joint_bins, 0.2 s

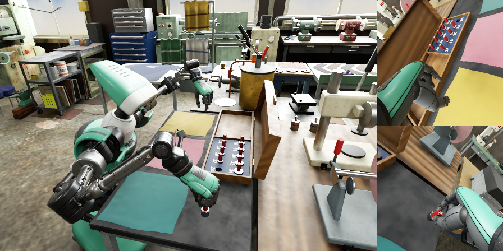R joints 139 78 -79 92 84 -88 17, 593 -445 91, 0 0 -100, 100 -8 0, 2, tips 15 35 124, 16 58 125, 7 45 63, -10 41 57, -22 41 52. L joints 137 64 -71 112 108 -84 11, 514 171 112, -1 -1 -100, -72 70 0, 25, tips 15 -19 125, 15 -75 125, 7 -44 74, -10 -40 66, -21 -39 59. Torso joints 40. Base. Camera 643 -932 606, -16 87 -47, 99 16 -3

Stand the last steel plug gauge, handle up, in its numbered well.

148 117 117 120 131 119 130 0 128 128 128 128 128 128 128 128 128 128 128 128 128 129 127 128 128 128 128 128 128 128 67 128 128 128 128 128 128 128 128 128 128 128 128 128 128 128 128 128 128 128
